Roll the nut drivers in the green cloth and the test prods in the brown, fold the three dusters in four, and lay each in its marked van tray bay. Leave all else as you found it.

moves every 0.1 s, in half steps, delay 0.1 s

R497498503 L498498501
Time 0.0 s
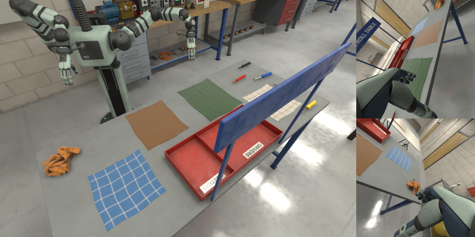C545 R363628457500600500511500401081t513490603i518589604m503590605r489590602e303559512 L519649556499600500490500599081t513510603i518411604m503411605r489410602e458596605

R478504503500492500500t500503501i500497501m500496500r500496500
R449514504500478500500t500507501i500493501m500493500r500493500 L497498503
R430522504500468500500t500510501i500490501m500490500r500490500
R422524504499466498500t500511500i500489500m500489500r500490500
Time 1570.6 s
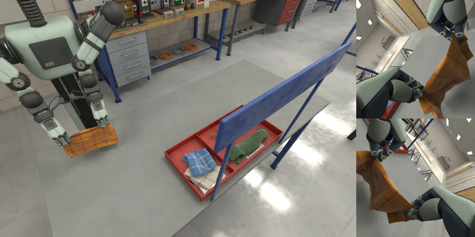C545 R386646370500600500571500430000t512530606i518542606m503544606r489539602e337535390 L418646392500600500454500589000t513466605i520457606m506458605r489462603e438550449

hold
R498500501 L498500501
hold
hold
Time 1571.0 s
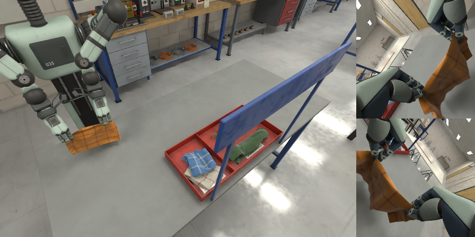C545 R386646371500600500571500430000t512530606i518542606m503544606r489539602e338535390 L418646393500600500455500589000t513466605i520457606m506458605r489462603e439550450

hold
hold
hold
hold
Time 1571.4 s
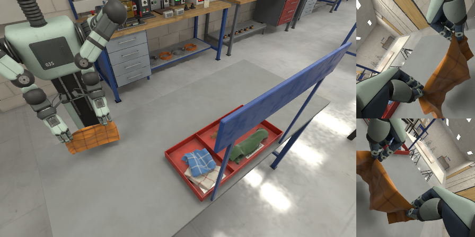C545 R386646371500600500571500430000t512530606i518542606m503544606r489539602e337535390 L418646393500600500455500589000t513466605i520457606m506458605r489462603e439550450

hold
hold
hold
hold
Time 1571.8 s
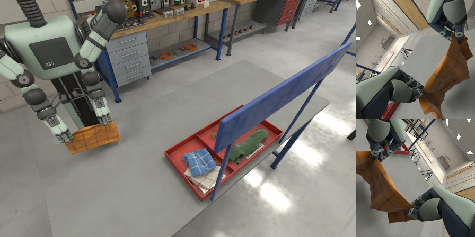C545 R386646371500600500571500430000t512530606i518542606m503544606r489539602e337535390 L418646393500600500455500589000t513466605i520457606m506458605r489462603e439550450

R514424512e473456534 L516426512
R523374518498502501500e450426558 L525376517
R486468502e475484502 L486468502
R454578481e510552440 L454576481
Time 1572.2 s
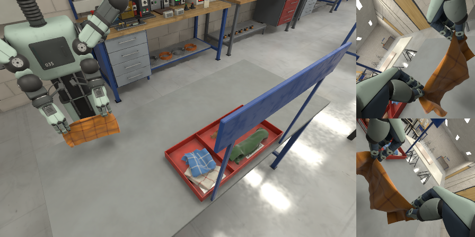C545 R389631373500600499571499429000t512530606i518542606m503544606r489539602e332526397 L421631394500600499454501589000t513466605i520457606m506458605r489462603e440542459

R496524489e511514488 L496524489
R547428514502500499500 L547426516
R511478515 L511478515e512492519
R456568495 L454572496i496518491e475552422
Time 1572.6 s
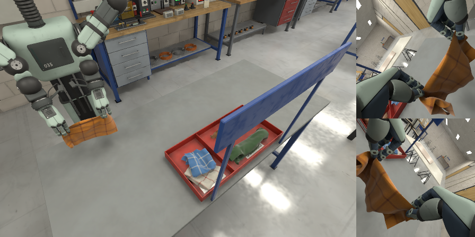C545 R389634372500600499570500429000t512530606i518542606m503544606r489539602e332527396 L421634394500600500454500589000t513466605i520457606m506458605r489462603e440543458

R487518498 L484518497e495516478
R538428515 L540424514
R525478517 L526476517
R480586502 L480588502
